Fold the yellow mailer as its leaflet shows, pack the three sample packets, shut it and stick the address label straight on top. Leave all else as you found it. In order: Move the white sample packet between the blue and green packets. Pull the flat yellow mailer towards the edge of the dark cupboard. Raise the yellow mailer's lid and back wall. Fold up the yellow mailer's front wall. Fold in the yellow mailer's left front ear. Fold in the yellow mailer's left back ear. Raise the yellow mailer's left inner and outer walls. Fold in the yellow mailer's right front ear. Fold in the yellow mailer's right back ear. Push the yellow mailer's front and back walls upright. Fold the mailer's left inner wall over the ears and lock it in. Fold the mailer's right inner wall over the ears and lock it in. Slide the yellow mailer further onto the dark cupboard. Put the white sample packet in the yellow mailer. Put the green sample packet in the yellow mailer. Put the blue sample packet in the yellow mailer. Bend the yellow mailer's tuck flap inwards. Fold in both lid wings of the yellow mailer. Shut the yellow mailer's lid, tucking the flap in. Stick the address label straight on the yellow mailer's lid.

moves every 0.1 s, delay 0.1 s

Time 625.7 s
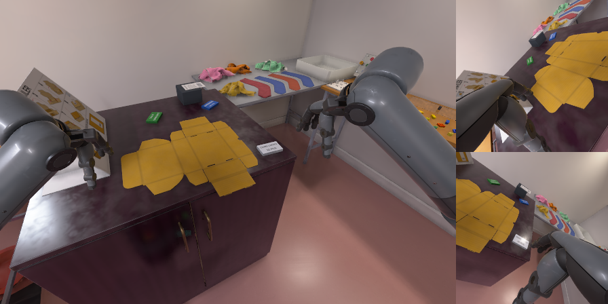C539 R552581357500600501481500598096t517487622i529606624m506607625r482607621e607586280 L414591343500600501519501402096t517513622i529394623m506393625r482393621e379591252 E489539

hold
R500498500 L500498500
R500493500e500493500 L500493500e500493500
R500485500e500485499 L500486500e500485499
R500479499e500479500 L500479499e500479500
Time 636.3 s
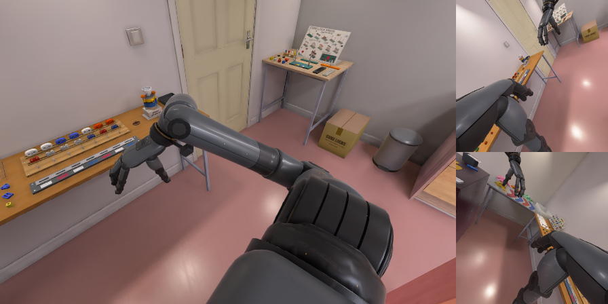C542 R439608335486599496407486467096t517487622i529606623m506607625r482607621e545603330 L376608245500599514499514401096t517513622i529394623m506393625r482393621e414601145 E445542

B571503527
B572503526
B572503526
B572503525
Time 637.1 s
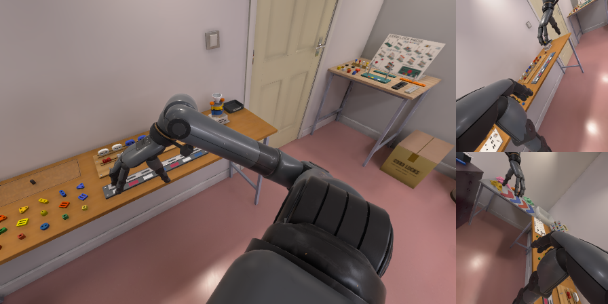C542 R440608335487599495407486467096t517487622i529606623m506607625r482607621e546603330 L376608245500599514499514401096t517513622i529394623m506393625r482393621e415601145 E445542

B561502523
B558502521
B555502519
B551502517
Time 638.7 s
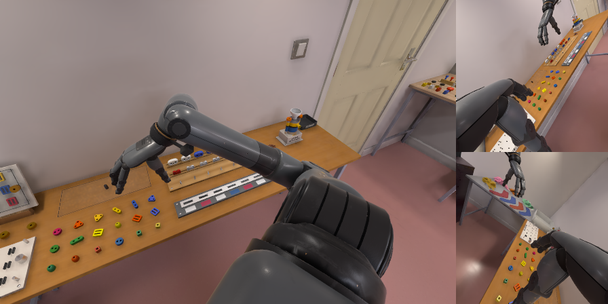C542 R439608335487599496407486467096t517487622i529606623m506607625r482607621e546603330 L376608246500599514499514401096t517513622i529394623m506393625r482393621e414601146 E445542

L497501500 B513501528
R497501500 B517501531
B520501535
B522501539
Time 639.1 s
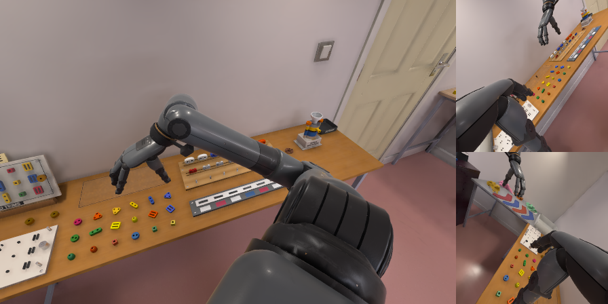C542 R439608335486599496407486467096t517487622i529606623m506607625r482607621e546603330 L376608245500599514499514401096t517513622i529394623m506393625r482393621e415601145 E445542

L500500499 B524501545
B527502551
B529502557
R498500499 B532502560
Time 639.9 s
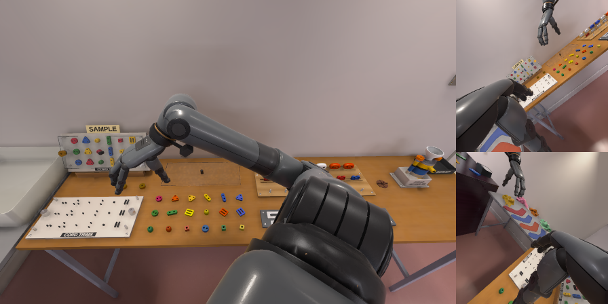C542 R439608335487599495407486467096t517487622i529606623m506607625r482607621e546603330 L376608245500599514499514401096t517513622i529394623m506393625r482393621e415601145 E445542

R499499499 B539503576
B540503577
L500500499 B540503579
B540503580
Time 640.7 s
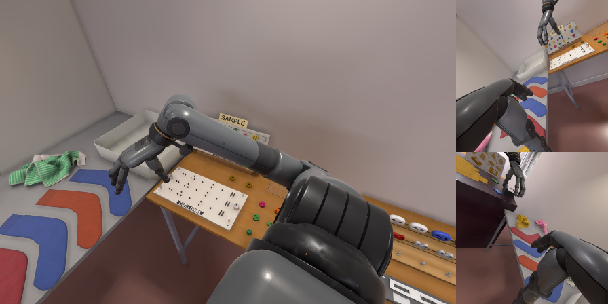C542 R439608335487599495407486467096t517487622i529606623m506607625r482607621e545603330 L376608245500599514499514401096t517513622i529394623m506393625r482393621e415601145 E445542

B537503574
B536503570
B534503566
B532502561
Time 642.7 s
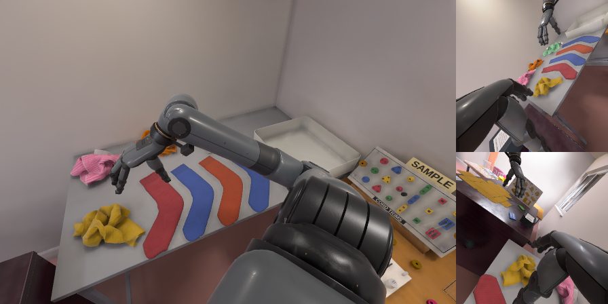C542 R440608335486599495407486467096t517487622i529606623m506607625r482607621e546603330 L376608245500599514499514401096t517513622i529394623m506393625r482393621e414601145 E445542

R499500499 B500501552
B500501557
L501500499 B500501563
B499501569
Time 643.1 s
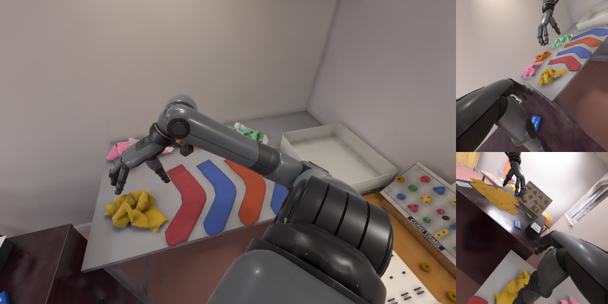C542 R439608335487599495407486467096t517487622i529606623m506607625r482607621e546603330 L376608245500599514499514401096t517513622i529394623m506393625r482393621e415601145 E445542

B499501574
R500499499 B499501577
B499501579
B499501580
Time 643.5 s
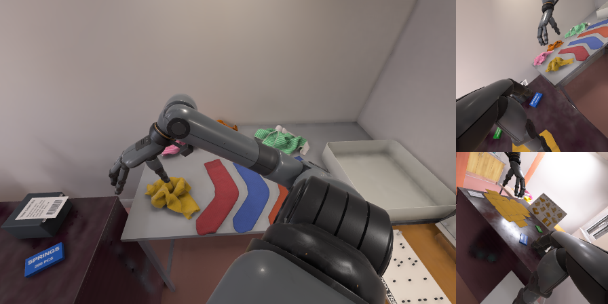C542 R439608335487599495407486467096t517487622i529606623m506607625r482607621e546603330 L376608245500599514499514401096t517513622i529394623m506393625r482393621e415601145 E445542

B499501581
R500500499 B499501580
B499501578
B499501575
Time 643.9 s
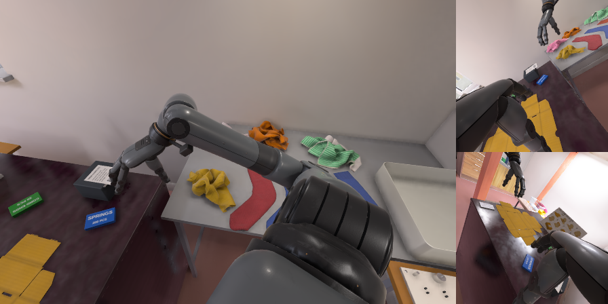C542 R439608335487599495407486467096t517487622i529606623m506607625r482607621e546603330 L376608245500599514499514401096t517513622i529394623m506393625r482393621e415601145 E445542

B499501570
B498501565
B498502560
B499502554
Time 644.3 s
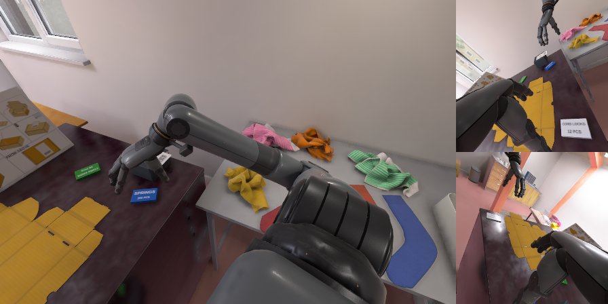C542 R439608335487599495407486466096t517487622i529606623m506607625r482607621e546603330 L376608245500599514499514401096t517513622i529394623m506393625r482393621e415601145 E445542

R501499501 B499502547
B498502537
R501500501 L500500501 B499502528
L501499501 B499502521
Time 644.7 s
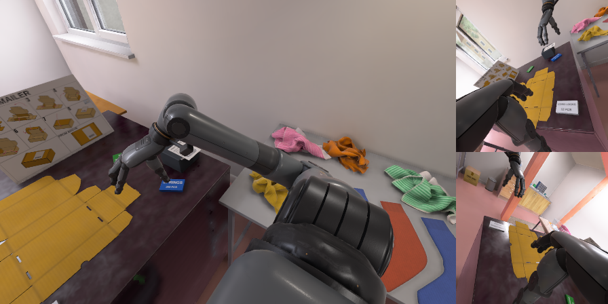C542 R439608335487599495407486467096t517487622i529606623m506607625r482607621e546603330 L376608245500599514499514401096t517513622i529394623m506393625r482393621e415601145 E445542

B499502512
R501501501 L501500502
L501500501
hold
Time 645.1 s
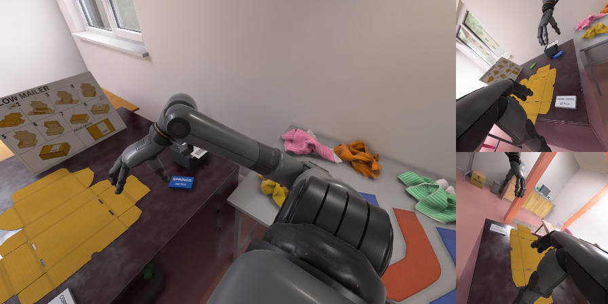C542 R440608335487599495407486466096t517487622i529606623m506607625r482607621e546603330 L376608245500599514499514401096t517513622i529394623m506393625r482393621e415601146 E445542

hold
hold
B500500500
E513501
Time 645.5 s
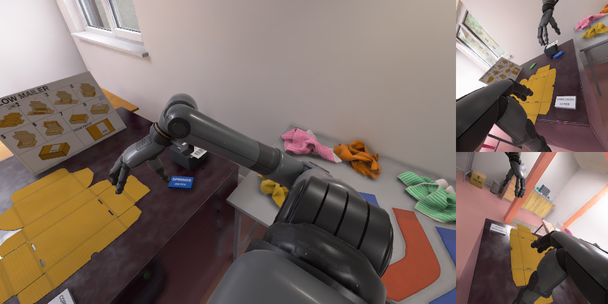C542 R440608335487599495407486467096t517487622i529606623m506607625r482607621e546603330 L376608245500599514499514401096t517513622i529394623m506393625r482393621e415601145 E445542

E539503
E572505
E603507
E625509
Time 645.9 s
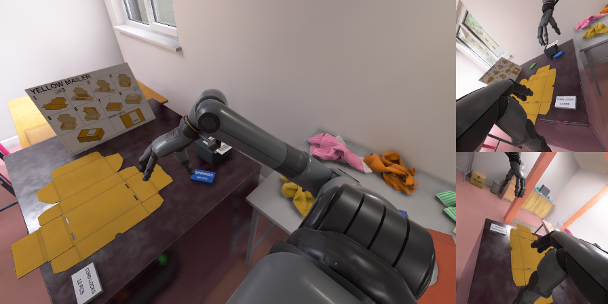C543 R461608344486599498402486485096t517487622i529606623m506607625r482607621e565603318 L381608268503599514480514403096t517513622i529394623m506393625r482393621e400601162 E456543

E634510
E628510
E608508
E576505
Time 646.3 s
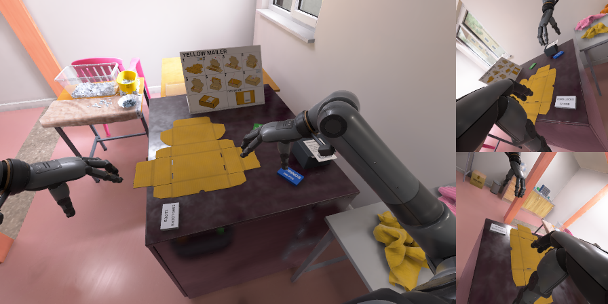C545 R528607345487599506409486540096t517487622i529606623m506607625r482607621e602602268 L420607323510599510431514429096t517513622i529394623m506393625r482393621e380600224 E488545

hold
hold
hold
hold
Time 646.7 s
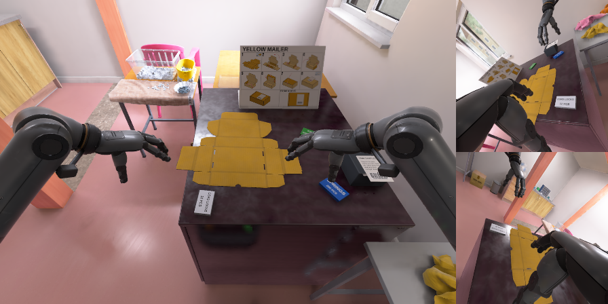C546 R551607336488599508419486557096t517487622i529606623m506607625r482607621e608602246 L440607336512599508419514443096t517513622i529394623m506393625r482393621e381599246 E500546

hold
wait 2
R480509500500496499500t500504501i500496501m500495500r500495500
R459518501499492498500t500510502i499490501m500489500r501490500
R451521501499491497500t500510501i499493501m500488500r501488500
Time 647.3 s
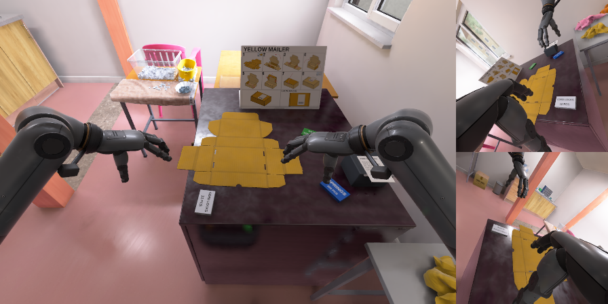C546 R545610336489599507417487554096t517490623i529603624m506604625r482603621e607602247 L441607336512599508419514444096t517513622i529394623m506393625r482393621e381599247 E500546

R451521501499492498500i500495500m500495500r500495500
R452520501499491498500t500502500r500497500
R453520500500491498500t500508501i500494500m500497500r500498500
R453521500500491498500t500502500i500498500m500498500e476511524
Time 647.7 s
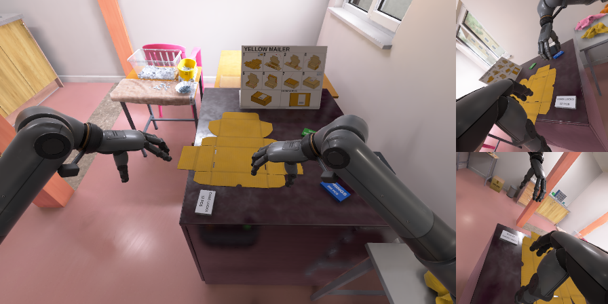C546 R524619336493600504410492542081t517498624i528595625m506596625r483595621e602604258 L441607336512599508419514444096t517513622i529394623m506393625r482393621e381599247 E500546

R452521500499491498500t500506500i500498500
R452521500499491498500t500498500i500501500
R452521500500491498500
R453520500500492498500t500497500
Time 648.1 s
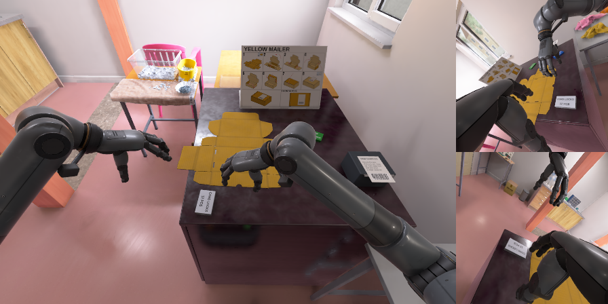C546 R503629336496600502404496529075t517502624i528593625m506594625r483593621e591608269 L441607336512599508419514444096t517513622i529394623m506393625r482393621e381599247 E500546

R453520501499492498500
R453521501499491499500
R456519500500492499500
R473511500500495499500
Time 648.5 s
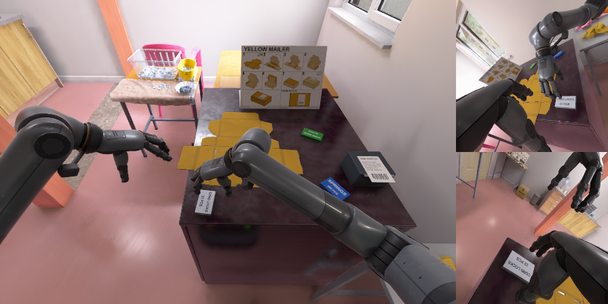C546 R482638337499600500401500516077t517500624i528594625m506594625r483593621e576609280 L441607336512599508419514444096t517513622i529394623m506393625r482393621e381599247 E500546

R491503500
hold
hold
hold
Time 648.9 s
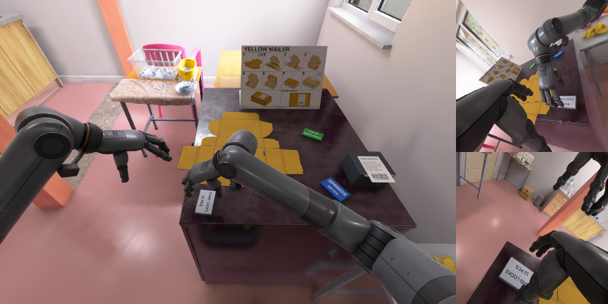C546 R477640337500600500401500513077t517500624i528594625m506594625r483593621e570609283 L441607336512599508419514444096t517513622i529394623m506393625r482393621e381599247 E500546

hold
R501516499500497500500t500503500i500496500m500495500r500495500
R501531498500494500500
R501534499500495500500t500503500i500496500m500495500r500495500
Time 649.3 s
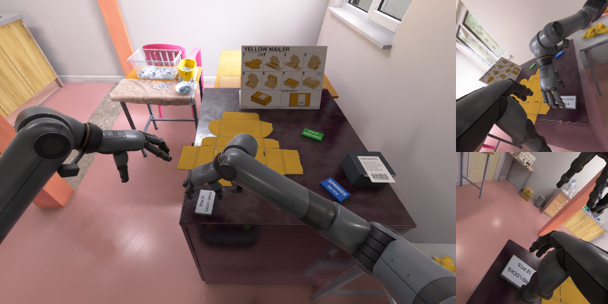C546 R478645337500600500401500510073t517502624i528591625m506591625r483591621e571609282 L441607336512599508419514444096t517513622i529394623m506393625r482393621e381599247 E500546

R501529500t500503500i500496500m500495500r500495500
R500517500t500503500i500495500m500495500r500495500
R499505499t500503500i500495500m500495500r500495500
R501502499500500500500t500503500i500495500m500495500r500495500
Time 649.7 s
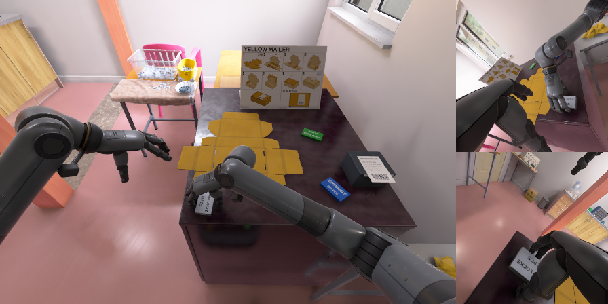C546 R477654337500600500400500507065t517504624i527586625m506586624r484585621e570611281 L441607336512599508419514444096t517513622i529394623m506393625r482393621e381600247 E500546

Rt500504500i500495500m500495500r500495500
Ri500495500m500495500r500495500
Rt500504500i500495500m500495500r500495500
Rt500505500i500495500m500495500r500495500
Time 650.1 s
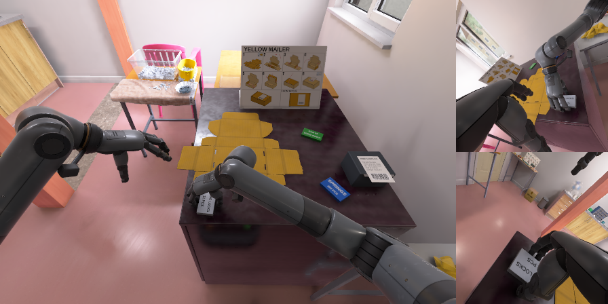C546 R478654337500600500400500507058t517506624i527581625m506580624r485578621e570611281 L441607336512599508419514444096t517513622i529394623m506393625r482393621e381600247 E500546

Ri500495500m500495500r500495500
Rt500505500i500495500m500495500r500495500
Rt500505500i500495500m500495500r500495500
Rt500501500i499495500m500501500r500495500
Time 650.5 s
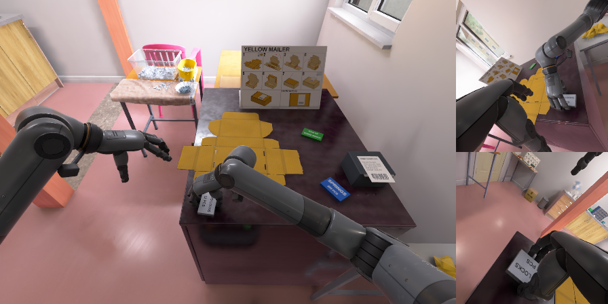C546 R478654337500600500400500507052t517508624i526577625m506575625r485573621e570611281 L441607336512599508419514444096t517513622i529394623m506393625r482393621e381600247 E500546

Ri499494500m500501500r500500499
R501501500i499494500r500501500
R503490500t500505500i500498499m500499500r500499500
R507479502500501499500t500510500i500496499m500497500r500499500
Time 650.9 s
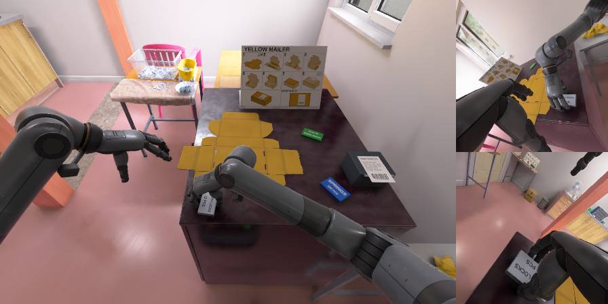C546 R478654336500600500400500507051t517507624i526574625m506575625r485572621e570611280 L441607336512599508419514444096t517513622i529394623m506393625r482393621e381599247 E500546

R517478507500504500500t501514499i500495498m500496499r500498499
R531485512500507500500i500494499
R540491515500508500500t501513499i499492499m500496499
R545492517500509500500
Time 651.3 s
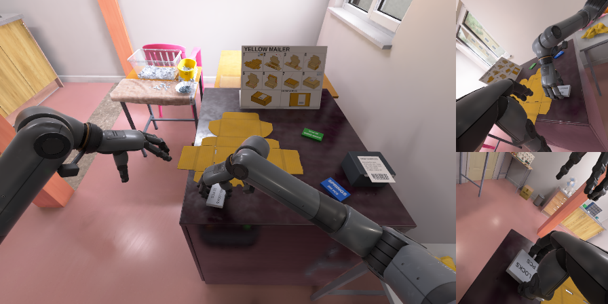C546 R488646340500600500401500514048t517509623i526575625m506574624r485572621e576609280 L441607336512599508419514444096t517513622i529394623m506393625r482393621e381600247 E500546

R547493518500510500500r500499500
R547493518500511500500e520496488
R546494518500510500500
R546495518500510499500
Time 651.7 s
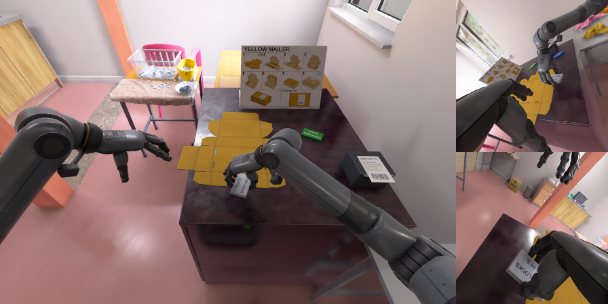C546 R508643348499600500404499530048t517509623i526575625m506574624r485572621e586608275 L441607336512599508419514444096t517513622i529394623m506393625r482393621e381600247 E500546

R546496519499510499500
R546497520499510500500
R545498521500510500500
R544499522501511499500
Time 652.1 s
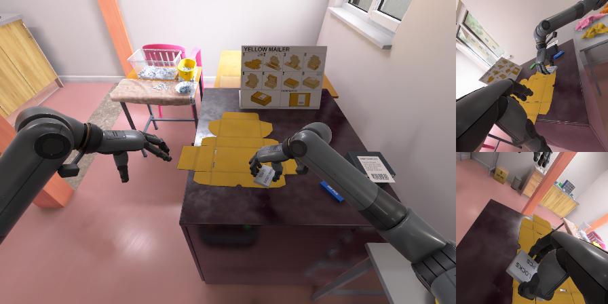C546 R529641357499600500410500544048t517509623i526575625m506574624r485572621e593604271 L441607336512599508419514444096t517513622i529394623m506393625r482393621e381600247 E500546

R544501523500511499500
R544503523500510499500
R544503524500510500500
R544504524500510500500
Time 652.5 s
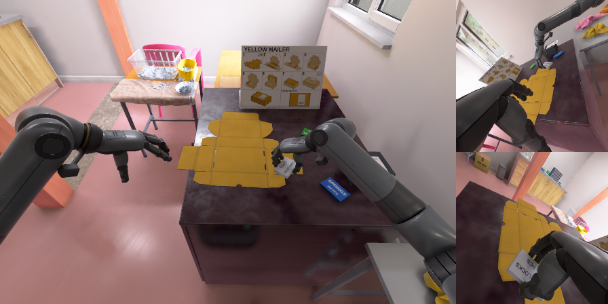C546 R548642367500600500418500558048t517509623i526575625m506574624r485572621e597601271 L441607336512599508419514444096t517513622i529394623m506393625r482393621e381600247 E500546

R544504524501510499500
R544504524501511499500
R543503524500511500500
R543504523500510500500
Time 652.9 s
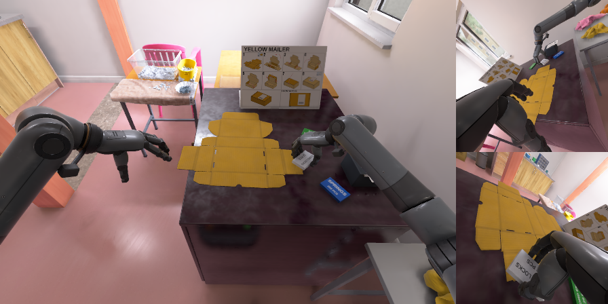C546 R568643378500600500429500570048t517509623i526575625m506574624r485572621e597598273 L441607336512599508419514444096t517513622i529394623m506393625r482393621e381600247 E500546

R540505522501509499500
R535508520500509499500
R522516513500506499500
R509522505
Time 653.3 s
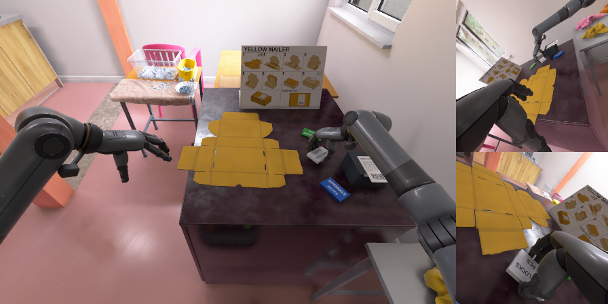C546 R585646387500600500439500579048t517509623i526574625m506574624r485572621e595594280 L441607336512599508419514444096t517513622i529394623m506393625r482393621e381600247 E500546

R502515500
R499504500
hold
hold
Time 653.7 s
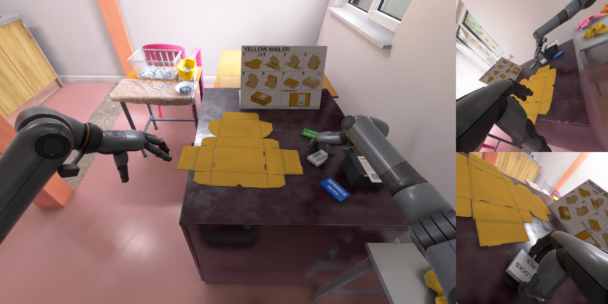C546 R586652387500600500440500580048t517509623i526574625m506574624r485572621e593595282 L441607336512599508419514444096t517513622i529394623m506393625r482393621e381599247 E500546

R500504500
R500508500
R500506500
hold
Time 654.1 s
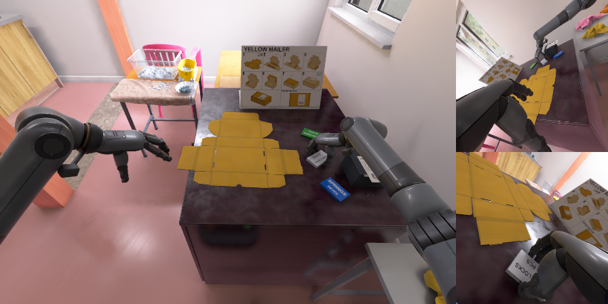C546 R586654387501600500439500580048t517509623i526574625m506573624r485572621e592595282 L441607336512599508419514444096t517513622i529394623m506393625r482393621e381600247 E500546

hold
hold
Rt500506500i500496500m500498500r500499500 L507511512499501501500
Rt500501500i500501500m500499500r500500501 L513523524499501502500
Rt500499500m500501500r500501500 L515527530499501502500
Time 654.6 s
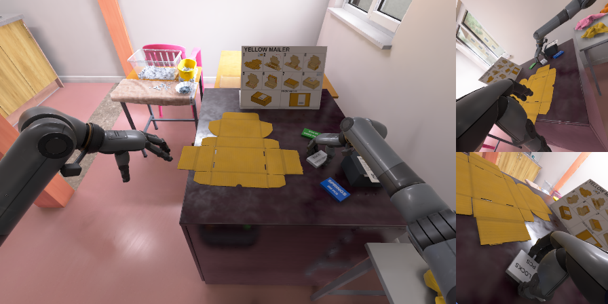C546 R586654388501600500439500580049t517509623i526575625m506573624r485572621e592596283 L442609338511599507418514444096t517513622i529394623m506393625r482393621e382600249 E500546

R500500500t500499500i500502500m500502500r500502500 L514527529499502502500
R500488500t500499500i500503500m500503500r500503499 L515526528499502503500
R499475500t500498500i500504500m500503500r500503500 L515526528499501503500
R493473497500498501500t500494500i501511500m500512500r499512500 L514526528499501502500
